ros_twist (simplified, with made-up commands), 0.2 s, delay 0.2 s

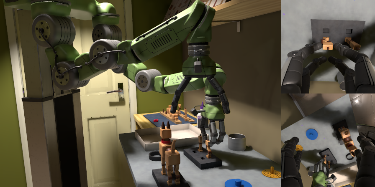R 598 -233 271, 0 0 -100, -99 -14 0, 126, tips 18 -74 147, 18 74 147, -18 74 147, -18 -74 147. L 606 16 87, -3 2 -100, -58 81 3, 25, tips 18 20 147, 18 -21 147, -18 -10 147, -18 8 147. Base. Camera 710 -972 436, -36 92 -16, 93 36 -5

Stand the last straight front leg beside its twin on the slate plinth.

right_twist: {linear: {x: 0.000, y: 0.000, z: 0.000}, angular: {x: 0.00, y: 0.00, z: 0.00}}
right_gripper: {position: 0.126}
right_thumb: {thumb_x: 0.000, thumb_y: 0.000, thumb_z: 0.000}
right_index: {index_x: 0.000, index_y: 0.000, index_z: 0.000}
right_middle: {middle_x: 0.000, middle_y: 0.000, middle_z: 0.000}
right_ring: {ring_x: 0.000, ring_y: 0.000, ring_z: 0.000}
left_twist: {linear: {x: -0.035, y: 0.105, z: 0.134}, angular: {x: 0.00, y: 0.00, z: 0.00}}
left_gripper: {position: 0.048}
left_thumb: {thumb_x: 0.000, thumb_y: -0.015, thumb_z: 0.000}
left_index: {index_x: 0.000, index_y: 0.013, index_z: 0.001}
left_middle: {middle_x: 0.000, middle_y: 0.000, middle_z: 0.000}
left_ring: {ring_x: 0.000, ring_y: 0.000, ring_z: 0.000}
cmd_vel: {linear: {x: 0.000, y: 0.000}, angular: {z: 0.00}}
